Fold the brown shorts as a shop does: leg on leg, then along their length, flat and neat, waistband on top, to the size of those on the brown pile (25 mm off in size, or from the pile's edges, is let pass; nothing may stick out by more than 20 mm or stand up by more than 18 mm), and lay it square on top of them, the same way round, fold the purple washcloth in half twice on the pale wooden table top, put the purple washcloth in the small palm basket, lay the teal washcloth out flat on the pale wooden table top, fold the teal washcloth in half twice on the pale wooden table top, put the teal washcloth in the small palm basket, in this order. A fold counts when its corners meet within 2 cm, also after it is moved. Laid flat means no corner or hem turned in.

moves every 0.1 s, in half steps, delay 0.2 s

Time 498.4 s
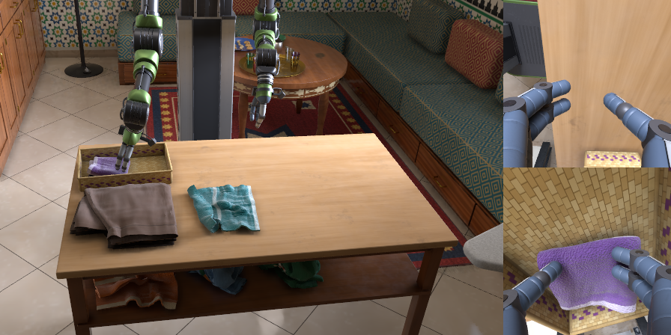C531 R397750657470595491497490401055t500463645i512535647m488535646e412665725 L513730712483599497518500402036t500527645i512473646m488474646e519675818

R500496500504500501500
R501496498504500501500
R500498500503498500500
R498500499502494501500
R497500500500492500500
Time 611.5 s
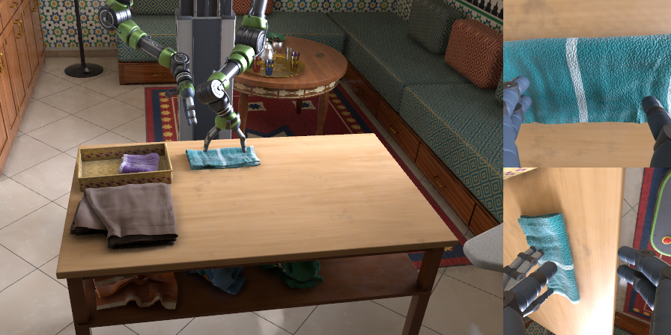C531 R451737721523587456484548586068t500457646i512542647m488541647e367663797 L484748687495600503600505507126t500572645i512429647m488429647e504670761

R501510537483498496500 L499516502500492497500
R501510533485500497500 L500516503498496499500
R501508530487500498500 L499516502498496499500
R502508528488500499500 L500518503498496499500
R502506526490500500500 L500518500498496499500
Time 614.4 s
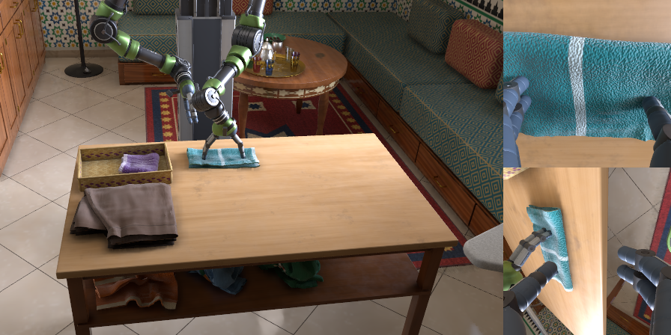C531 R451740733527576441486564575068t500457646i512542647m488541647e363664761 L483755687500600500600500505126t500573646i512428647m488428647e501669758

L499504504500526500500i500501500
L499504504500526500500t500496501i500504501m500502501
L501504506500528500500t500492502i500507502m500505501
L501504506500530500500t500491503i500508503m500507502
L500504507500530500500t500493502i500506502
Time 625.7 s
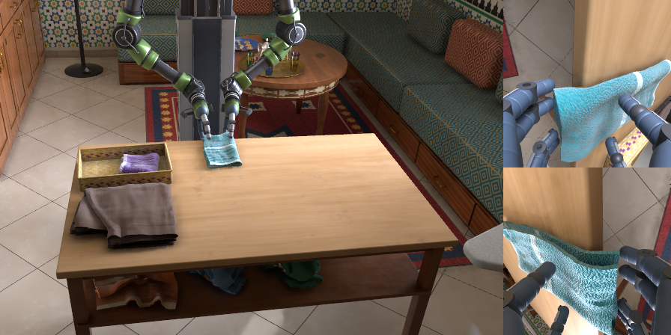C531 R466759725527576441486564575071t500455646i512544647m488544647e383674775 L487759729496576435514436424071t500545645i512456646m488456646e546673808

L501502496
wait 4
L498502499
hold
hold
hold
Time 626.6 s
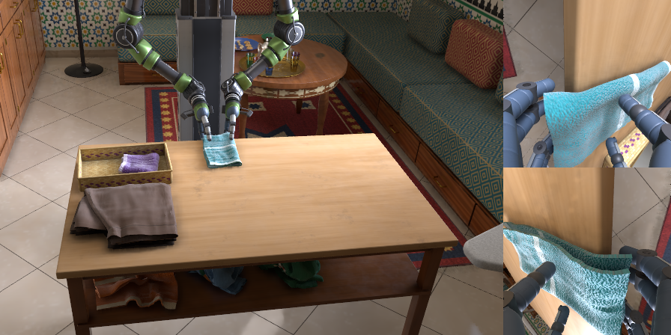C531 R466759723527576441486564575071t500455646i512544647m488544647e383674777 L488759727496576435514436424071t500545645i512456646m488456646e544673809

R500500503t500504500i500496500m500496500 L500502503t500496500i500504500m500504500
R499498504t500512500i500489500m500488500 L499500504t500488500i500512500m500512500
R500498507i500488500 L498498506t500488500i500512500m500512500
R500496507t500512500i500488500m500488500 L498496506t500488500i500512500m500512500
R500496507t500512500i500487500m500488500 L498496506t500488500i500512500m500512500
R498496506t500502499i500498499m500498499 L500496507t500498500i500501500m500501500
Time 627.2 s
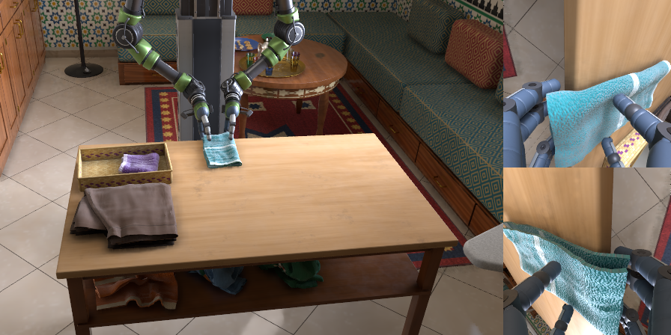C531 R466758723527576441486564575055t500464646i512536647m488535647e383674776 L488758727496576435514436424054t500536645i512465646m488465646e545673809

R498498506t500507498i500494499m500495499 L498496506t500493498i500505499m500505499
R498498506t500507498i500494498m500495499 L498496506t500488497i500509498m500509498
R498496506t500508499m500493499 L498498506t500486496i500512497m500512497
R498496506t500500501i500498500m500498500 L500498507i500509498m500509498
R498496506t500500501i500500501m500499501 L500498507t500504502i500497501m500497501
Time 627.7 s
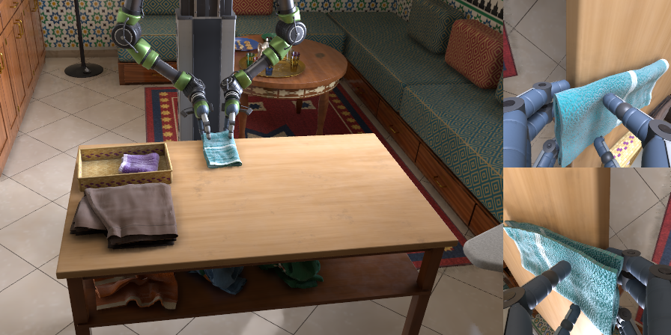C531 R466757725527576441486564575034t500475644i512525646m488526646e382673775 L487757729496576435514436424032t500524644i512474646m488474646e546673809

R499496504t500505499i500496500m500496500 L500496507t500502502i500499501m500499501
R499496504t500501500i500500501m500500501 L498496506t500498501i500502501m500502501
R500498507t500505499i500496499m500496499 L499496504t500504502i500499502m500499502
R500498507t500497501i500501500m500501500 L499496504i500498501m500498501
R501498506t500497501 L499498504i500497501
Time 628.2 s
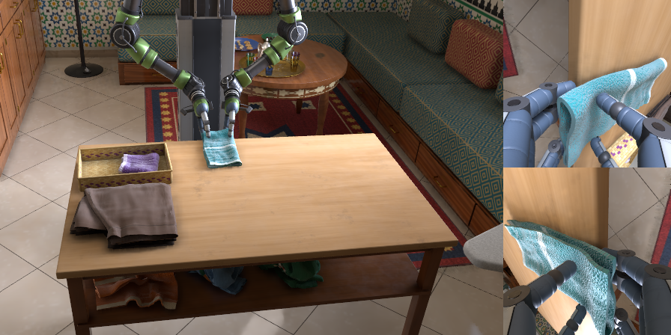C531 R466756726527576440486564575024t500480644i512521646m488521646e381673774 L487756730496576435514436424021t500518644i512480645m488480645e548672808

hold
Ri500501501
Rt500501501i500500501m500499501 Lt500498500i500501500m500501500
R499502502t500504500i500496500m500496500 L499502502t500495500i500505500m500504500
R499502504t500505500i500495500 L499502504t500495500
Rt500506500i500495500m500495500 L498502506t500495500i500505500m500504500
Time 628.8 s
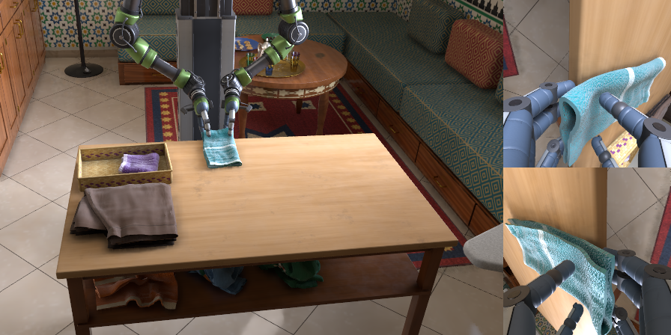C531 R466755727527576441486564575027t500478646i512522647m488522647e380673774 L487755731496576435514436424026t500522646i512479647m488479646e549672808

R500502507t500505500i500495500m500495500 L500502507t500495500i500505500m500504500
Rt500505500i500495500 L498502506t500495500i500505500m500504500
R500502507t500505500i500495500m500495500 L498502506t500495500i500505500m500504500
R498502506t500505500i500495500m500495500 L498502506t500494500i500505500m500504500
R498502506t500505500i500495500m500495500 L498502506t500494500i500505500m500504500
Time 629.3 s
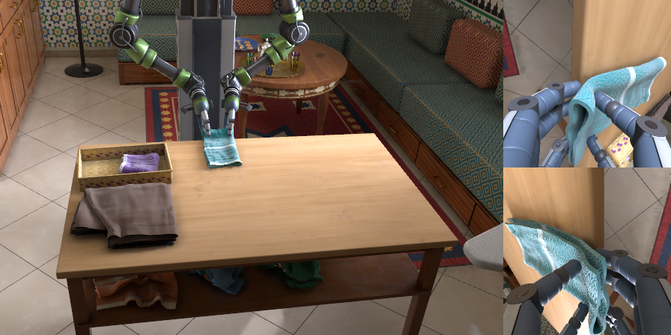C531 R466755728527576440486564575012t500486646i512515647m488515647e380673773 L487755732496576435514436424011t500514646i512486647m488485646e549672807

R498504506t500505500i500495500m500495500 L498502506t500494500i500505500m500504500
R498504506t500506500i500495500m500495500 L498502506t500494499i500506499m500505500
R499502504t500507500i500494500m500494500 Lt500493499i500507499m500505500
R500502503t500503499i500493499m500493499 Lt500497499i500508499m500506500
Ri500491499m500492499 Li500503498m500507499
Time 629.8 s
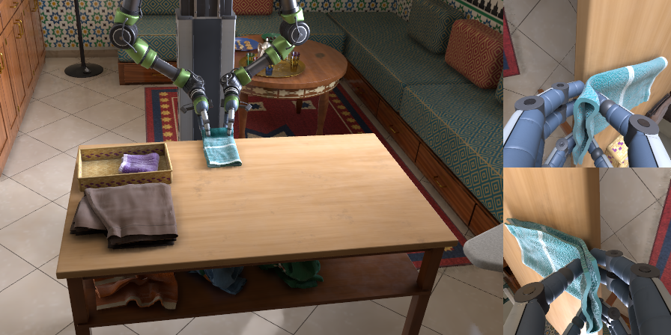C531 R465755729527576441486564575004t500490647i512511648m488511648e380673772 L487755733496576435514436424004t500509647i512489648m488488647e550672806

Ri500496498m500491499 Li500503498m500508499
Rm500491499 Lm500508499
Rt500509496i500493497m500495497 Lm500508499
Rt500513495i500490497m500494496 Lt500494498i500504499m500505498
Rm500493496 Lt500490496i500507497m500507496
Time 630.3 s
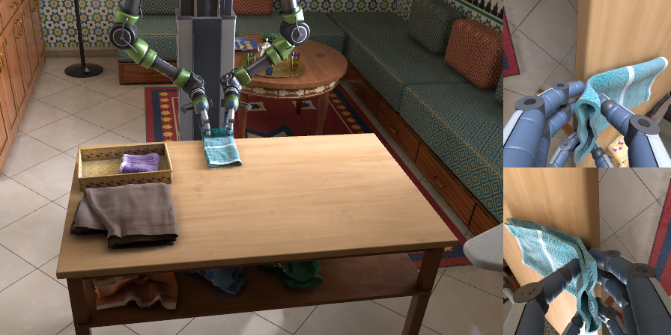C531 R466755729527576441486564575004t500487648i512509648m488506649e380673772 L487755733496576435514436424003t500511647i512489648m488492649e550672806

Rt500513495i500490496 Lt500488495i500509497m500508496
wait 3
R500494500503500500500 L501494498
R501486496504500501500 L501486496502498501500
R501480491506500502500 L501480491506498502500
R501480488507500500500 L502480490509500501500
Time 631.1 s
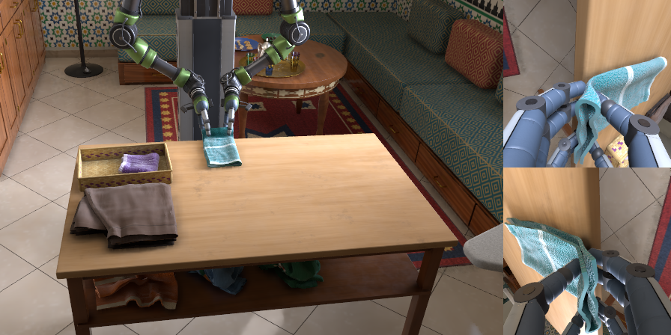C531 R466754729527576441486564576003t500488647i512508648m488507648e380673772 L487754733496576435514436424002t500510647i512490648m488492648e550672806

R501480484509500501500 L503480485510500502500
R503480482512500501500 L503480482510500502500
R503480478513500502500 L503482478513498502500
R504480473516502501500 L504482473515500503500
R505480469518502503500 L505480472517500504500
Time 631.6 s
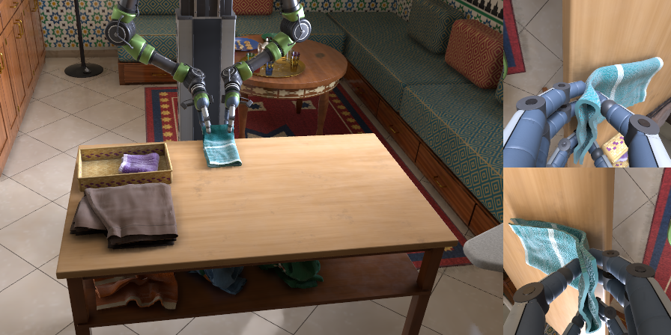C531 R466749726526581447485558580003t500488647i512508648m488508648e376671776 L487749730495581441516442420002t500510647i512490648m488492648e551671812

R505478469519500504500 L506478470519500504500
R505476469522500503500 L506476467523498506500
R504474466525500506500 L505474465525498506500m500509496
R505472465528502505500 L505472465527498507500
R506470463528502505500 L505470465528500505500
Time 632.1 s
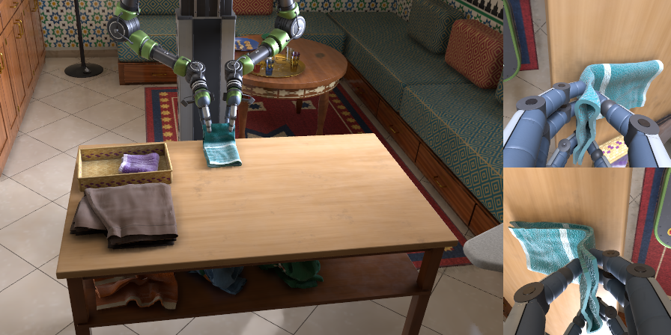C531 R467745720524588459484546588003t500489647i512508648m488508648e377671786 L488745724493588453518454413002t500510647i512490648m488492648e546670820

R506470463531502505500 L505470465530500506500
R506472463533500506500 L505470465533500506500
R506476463534500507500m500491496 L506476463534500507500
R506482463536500508500 L506482463537500506500
R506494463537500506500 L505494462537500506500
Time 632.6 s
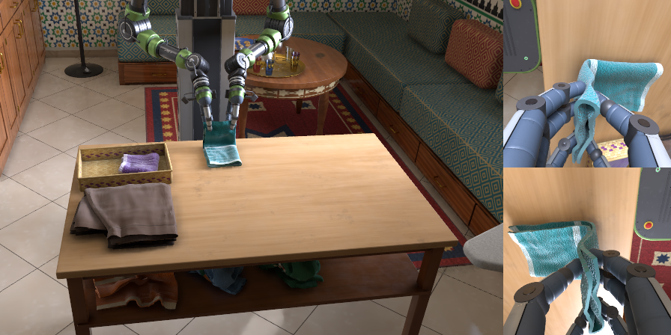C531 R468738712520596480484523596002t500489647i512509648m488508648e387673791 L489738716489596474521476405002t500510647i512490648m488492648e534673821

R506504463537500506500 L505502462537500506500
R506512463537500506500 L505512462537500506500
R506516463536500508500 L506514463535500505500
R505518462534500507500 L506518463534500507500
R505520462533500506500 L505518465533498506500
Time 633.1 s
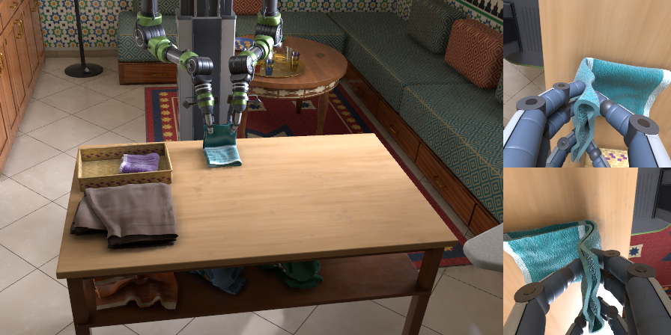C531 R470737703514598511484492598002t500490647i512509649m488509649e403677783 L491737707483598505521508403001t500509647i512490648m488491648e523677806

R505520465530502506500 L505518465531498505500
R505520465530502506500 L505518465528498505500
R504518466527502507500 L504518466527500504500
R504518466524500504500 L506518467524500504500
R506518467519500504500 L506518467522500503500
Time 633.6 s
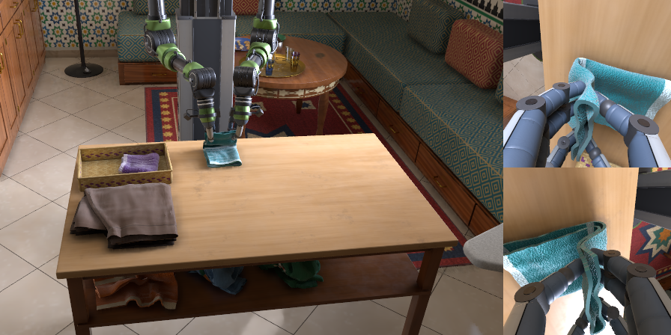C531 R471741695510593535486466593002t500490646i512510649m488509649e416678766 L492741699478593529521533408001t500509646i512490648m488491648e517678786

R505518469517500504500 L506516470519498504500
R505518472515502503500 L505516472516498501500
R504516473512502504500 L504516473513498502500
R503516475510502502500 L503514475509500501500
R504514476510500502500 L503514478509500501500
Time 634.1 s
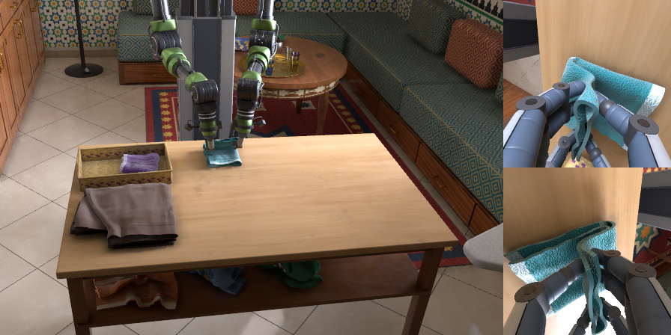C531 R472745689507588548487453587002t500490646i512510649m488509649e423675752 L493744693476587542521547414001t500509646i512490648m488491648e515674769

R503514478508500503500 L503512478509500501500
R503512478508500503500 L503512478507498500500
R502512480506502502500 L504512481507498500500
R503510482506502502500 L503512485507500500500
R502510487506500502500 L503510485506500502500
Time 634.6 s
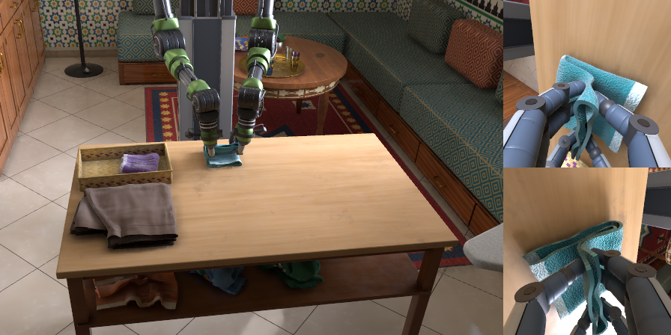C531 R473748683505584555489446583002t500490646i512510649m488509649e428671741 L494747688475583549520554418001t500509646i512490648m488491648e515670758

R501508488 L502506487504500501500
R500506493
R500504497502500501500 L501502498
hold
hold
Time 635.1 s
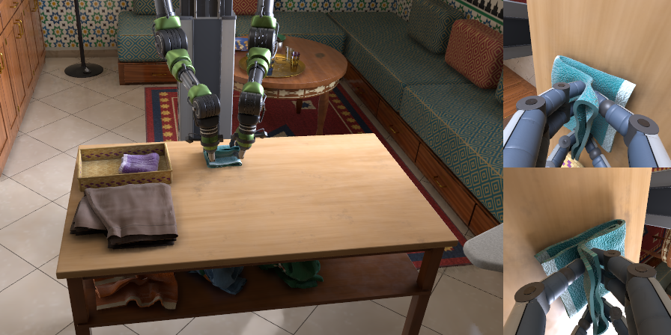C531 R473749680505581558489442581002t500491646i512510649m488509649e431667735 L494748684474581553520558421001t500509646i512490648m488491648e514667751

hold
R500498500 L500500500
R501494498 L500496500
R500492497 L500492497
R501492496 L500492497
R500494493 L502492494
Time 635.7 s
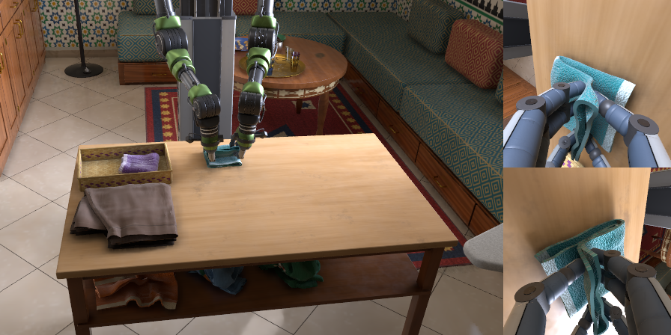C531 R473749679504581559490442581002t500491646i512510649m488509649e431667734 L494748684474581553520558421001t500509646i512490648m488491648e514667751

R502494490 L503496492
R504500488 L502500490
R504504488 L502504490
R502510490 L503508492
R501512491 L502512494
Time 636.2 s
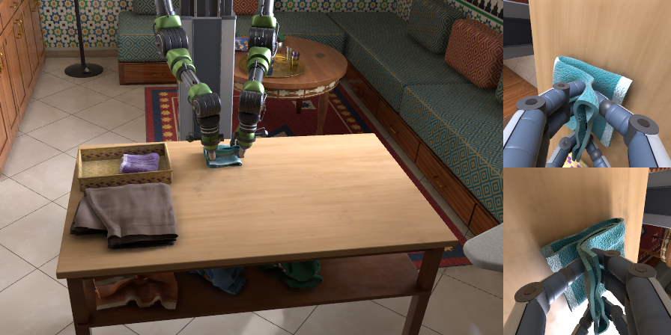C531 R474747677504581559490442581002t500491646i512510649m488509649e432666732 L495746682474581553520558421001t500509646i512490648m488491648e514666749

R501512496 L502512497
R501512498 L501512498
R500508500
hold
hold
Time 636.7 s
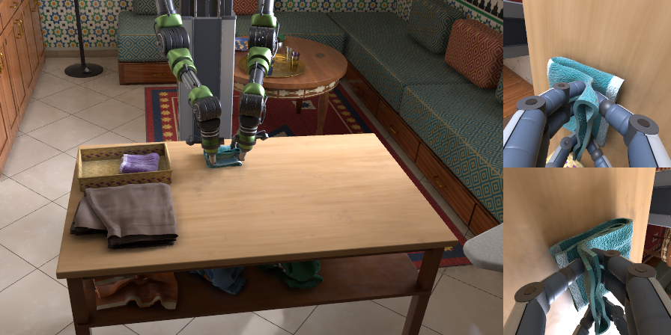C531 R474750676504581559490442581002t500491646i512510649m488509649e433664729 L495748681474581553520558421001t500509646i512490648m488491648e514664746

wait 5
R500500500t500507497i500491496m500492496 L500500503t500493497i500506497m500507497
R500498500t500497499i500501498m500502498 L502498501t500503499i500497498m500498498
R501496498t500486499i500512498m500512498 L501496498t500514499i500488498m500487498
R501494496t500483499i500516498m500516498 L501494496t500518499i500485499m500484498
R502494494t500484500i500516499m500515499 L499494494t500517500i500486500m500484499
R502494494t500492500i500509500m500509500 L500494493t500509500i500492500m500491500
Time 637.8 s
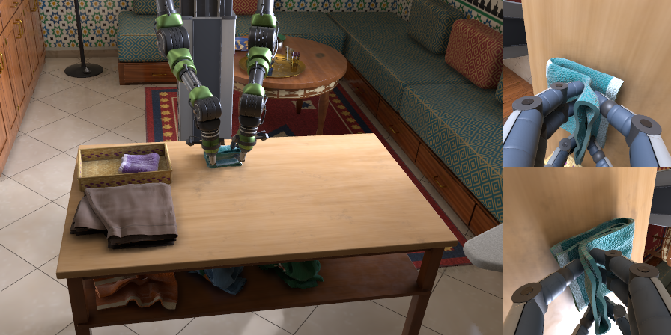C531 R474749675504581559490442581008t500487646i512512648m488512647e434664729 L495748681474581553520558421007t500512646i512487647m488488647e514664746

R503496492m500503500 L501496491t500503500i500497500
R501496491 L502494490
R502496490 L501494488
R504494488 L501494488
R505494486 L502496487
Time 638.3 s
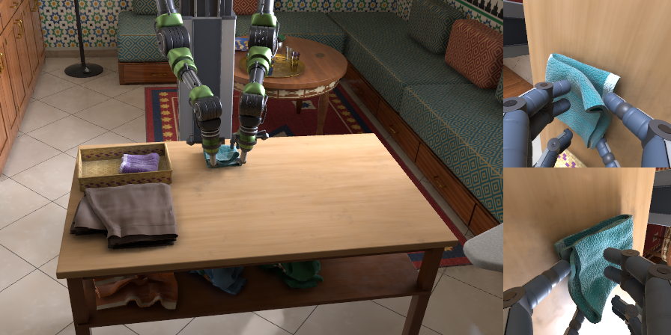C531 R475748674504581559490442581037t500472645i512526647m488526647e434662727 L495747679474581553520558421037t500528645i512474646m488474646e514663745

R502496487 L502496487
R501498484 L503498482
R503498482 L503498482
R503496485 L503496485
R502494490 L502494490
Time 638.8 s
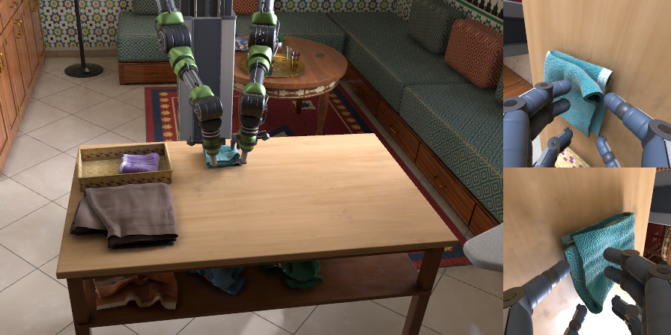C531 R475747670504581559490442581037t500472645i512526647m488526647e436660724 L496746675474581553520558421036t500528645i512474646m488474647e514661741

R500490493 L503490495
R498488496 L502486497
R498482496 L503482495
R496478495 L504478498
R493474495 L507474497
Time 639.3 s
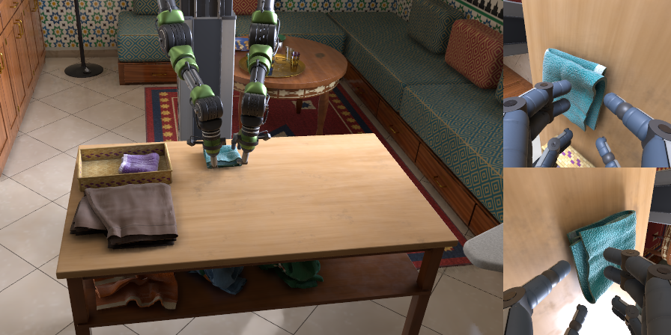C531 R476745667504581559490442581037t500472645i512526647m488526647e436658721 L497744673474581552520558421036t500528645i512474646m488474647e514659738

R492472497 L507472500
R492470497 L509470501
R493470500 L509470504
R492472501 L508472503
R492476501 L508478503
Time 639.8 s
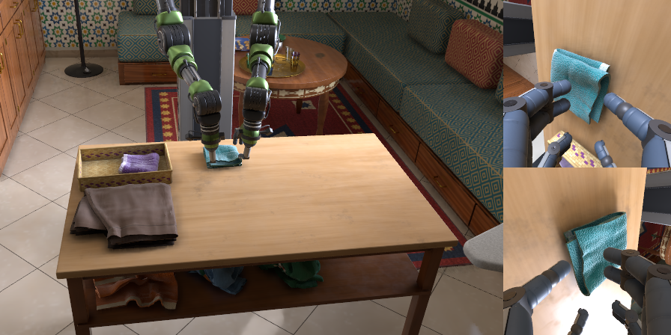C531 R474739666504581558490442581037t500472645i512526647m488526647e435659723 L498738672474581552521558421036t500528645i512474646m488474647e515660740

L505486503
hold
hold
hold
R501500508498500499500t500496500i500504500m500504500 L497502508t500504500i500495500m500495500
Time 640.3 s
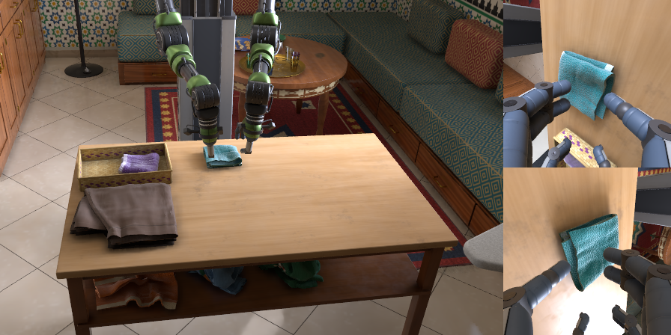C531 R473734666504581559490442581037t500472645i512526647m488526647e434661724 L500733672474581552520558421036t500528645i512474646m488474647e516662742

R502502514497500498500t500488500i500512500m500512500 L495502518496500499500t500512500i500488500m500488500
R502506521494500498500t500489500 L492506526494500498500t500511500
R500508524493500500500 L490508532493500500500
R502512526491500499500 L490510532491500499500
R502516526491500499500 L489514534491500499500
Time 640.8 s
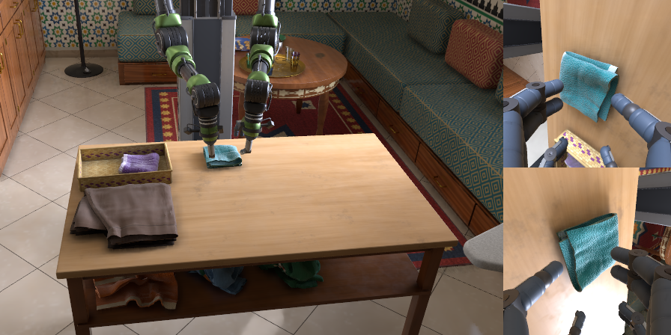C531 R473734667505582557489443582053t500464646i512534647m488534647e433663727 L499733674474582551521556420053t500536645i512466647m488465647e516664746

R503520527490500498500 L489516534490500498500
R502522526490500498500 L489520534490500498500
R502524526490500498500 L490522532490500498500
R501526523490500498500 L492524529488500499500
R502528518490500498500 L493526524488500499500
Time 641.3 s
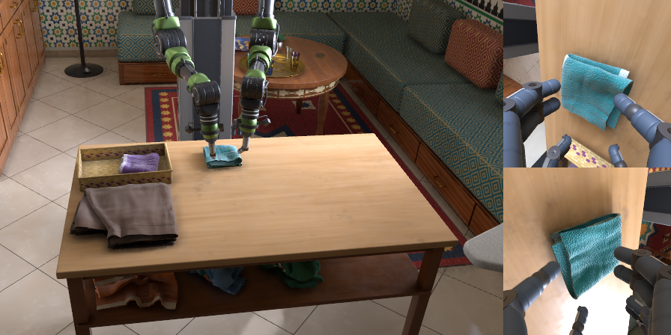C531 R474738673506586550489451586060t500461645i512538647m488538647e430668736 L496737682476586544522549416059t500539645i512462646m488462646e515670757

R501532516490500498500 L493528520490500498500
R502532511490500498500 L496528517490500498500
R501532508490500498500 L496528512491500499500
R500530507 L499526509
R498526506 L498522506
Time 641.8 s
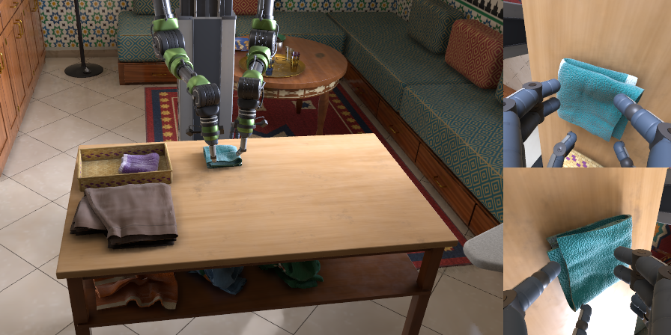C531 R474745676508590543488458590060t500461645i512538647m488538647e428671743 L495743687477590537522541412059t500539645i512462646m488462646e515673766

R500522503 L498520503498500499500
R502518501 L498516503
R502512501 L499510502
hold
R499502502
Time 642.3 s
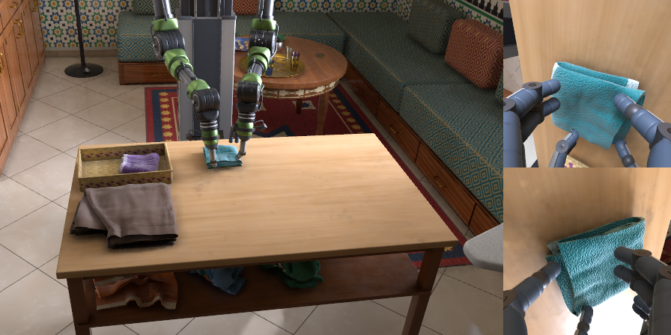C531 R474750677508591541487460591060t500461645i512538647m488538647e427672744 L495747687478591535522540411059t500539645i512462646m488462646e515674768

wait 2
L502502501
L503502500
L506502499
L506502499
L508502499
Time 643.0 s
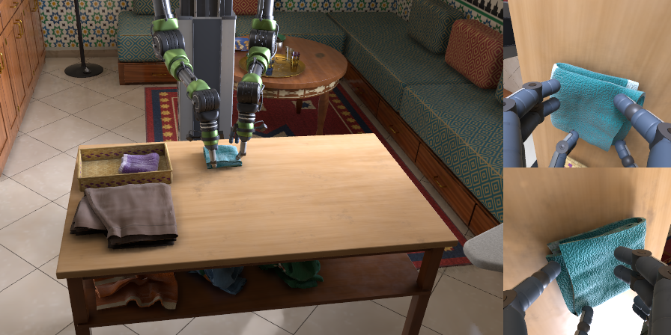C531 R474750677508591541487460591060t500461645i512538647m488538647e427672743 L495747687478591535522540411059t500539645i512462646m488462646e515674768

L508502499
L508500499
L508500499
hold
L504502501
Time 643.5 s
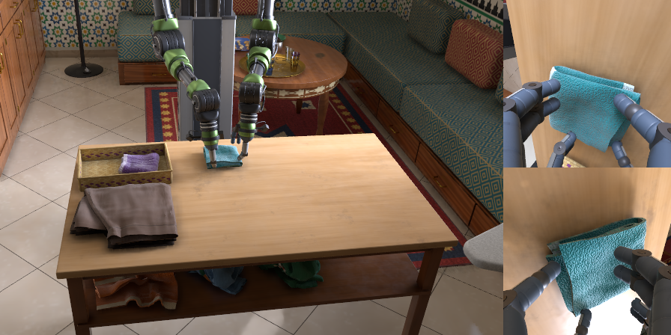C531 R474750677508591541487460591060t500461645i512538647m488538647e427672743 L497747687478591535522540411059t500539645i512462646m488462646e516674767

hold
L502502501
hold
hold
L499496502
L499492502
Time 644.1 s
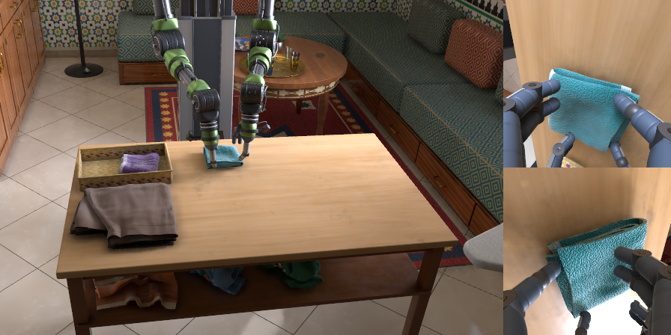C531 R474750677508591541487460591060t500461645i512538647m488538647e427672744 L498747686478591535522540411059t500539645i512462646m488462646e516674767

L496486502
L495486504
L492486504
L491490506
L488494506
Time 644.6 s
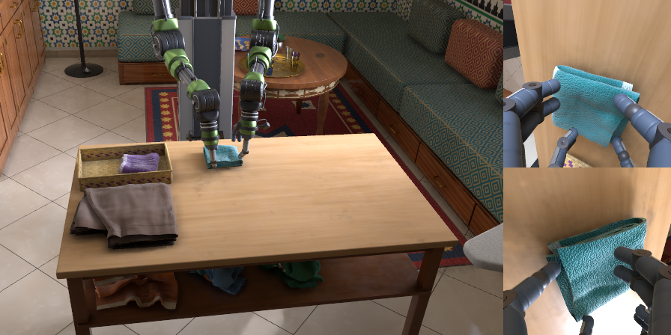C531 R474750677508591541487460591060t500461645i512538647m488538647e427672744 L497745687478591535522540411059t500539645i512462646m488462646e516674768

L487500508
L487506508
L488512506
L489516505
L492520504
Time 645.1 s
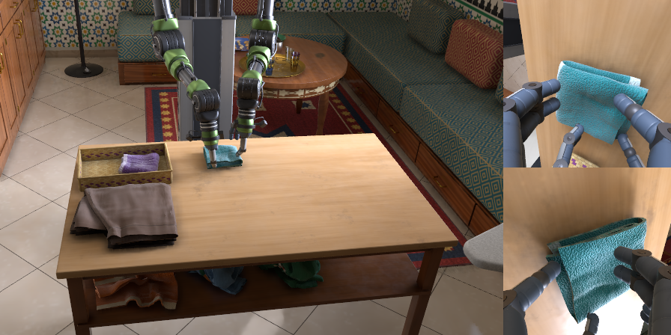C531 R474750677508591541487460591060t500461645i512538647m488538647e427672743 L495744688478591535522540411059t500539645i512462646m488462646e515674769

L496520502
L499518502
L500512500
L503506500
L504502498
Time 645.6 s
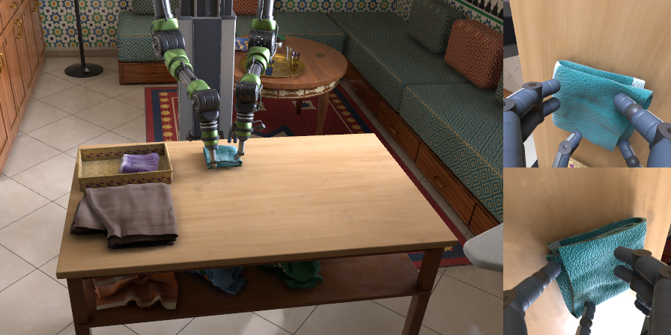C531 R474750677508591541487460591060t500461645i512538647m488538647e427672743 L493748688478591535522540411059t500539645i512462646m488462646e515674768

L507502497
L507502497
L508502496
L506502495
L506502495t500501500
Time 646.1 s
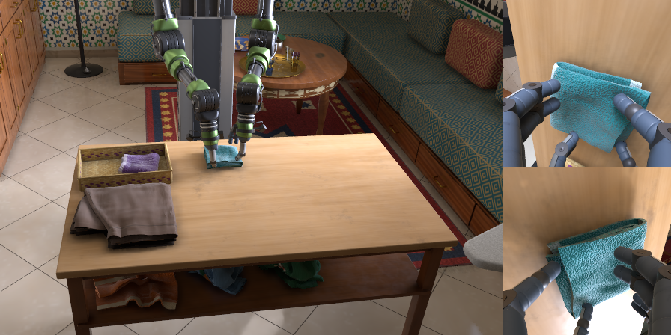C531 R474750677508591541487460591060t500461645i512538647m488538647e427672743 L495748688478591535522540411059t500539645i512462646m488462646e515674768

L505502496
L504502498
hold
hold
hold
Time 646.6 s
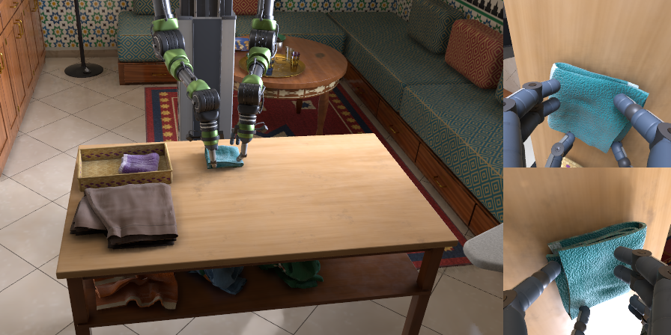C531 R474750677508591541487460591060t500461645i512538647m488538647e427672743 L496748686478591535522540411059t500539645i512462646m488462646e515674767

L502496501
L502490501
R499492502 L502482501
R498482499 L503478502
R498474499 L502476504
R497468498 L502476504
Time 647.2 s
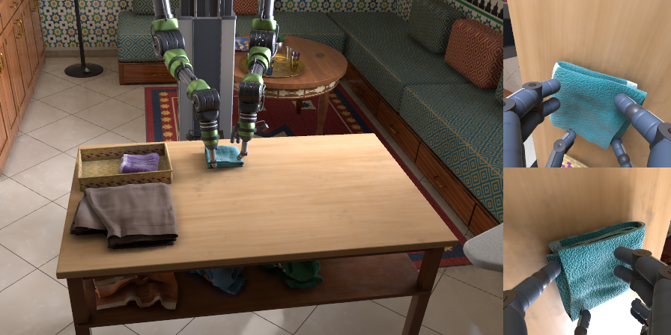C531 R474749677508591541487460591060t500461645i512538647m488538647e427672744 L496746686478591535522540411060t500539645i512462646m488462646e515674767

R497470498 L500480503
R498474499 L502484501
R500484500
hold
hold
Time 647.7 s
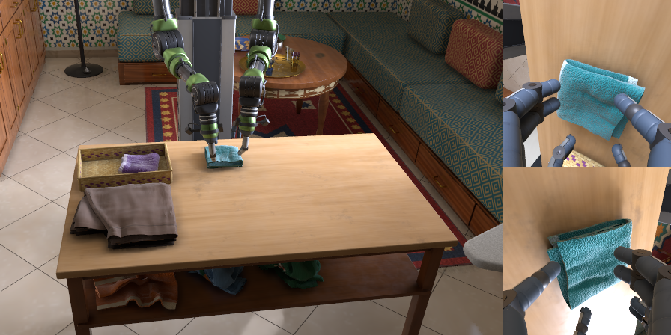C531 R474743676508591541487460591060t500461645i512538647m488538647e426672745 L497741686478591535522539411060t500539645i512462646m488462646e516674768

hold
R499500502 L499500502
R499490502e500490500 L499490502e501488498
R499476502e500474500 L499474502e501472498
R499462502e500458500 L500460503e501458498
R499458502e501452498 L500456503e500452497
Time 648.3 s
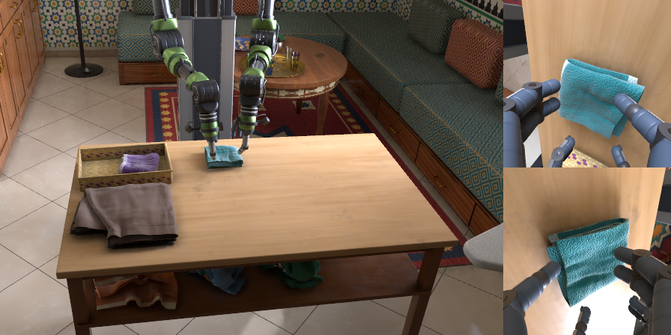C531 R474741676508591541487460591060t500461645i512538647m488538647e426672745 L497739686478591535522540411060t500539645i512462646m488462646e516674768

R499464502e501460498 L500466503e500460497
L499482502
hold
hold
hold
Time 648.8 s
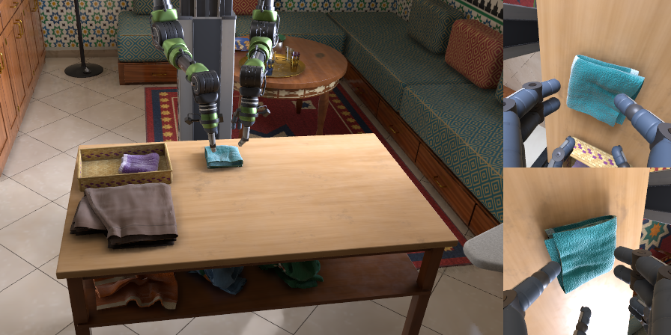C531 R474734676508591541487460591060t500461645i512538647m488538647e426663745 L497732687478591535522540411060t500539645i512462646m488462646e516665768

hold
hold
R479496505494506501500t500495500i500505500m500505500 Lt500495500i500505500m500505500
R461490507489512505500t500492500i500508500m500508500
R453490508484522509500i500507500 Lt500495500i500505500m500505500
R458490507481530509500 Lt500499500i500501500m500501500
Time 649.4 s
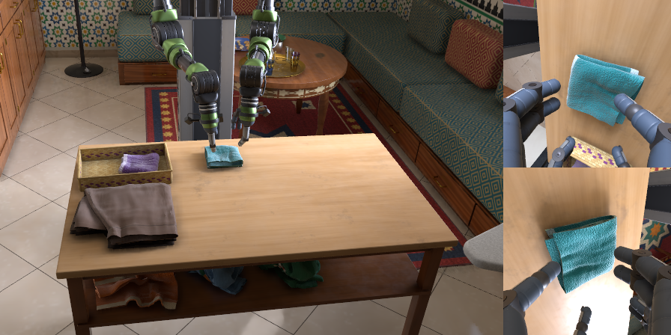C531 R474733676508591541488460591060t500461645i512538647m488538647e426664745 L497732687478591535522540411060t500539645i512462646m488462646e516665768

R464492509479536509500 Lt500494499i500504499m500504499
R466492510479540509500 Lt500498500i500502500m500502500
R468494511481540509500 Lt500493499i500506499m500506499
R465494512483540507500 Lt500501501i500500501m500500501
R464494516482540505500
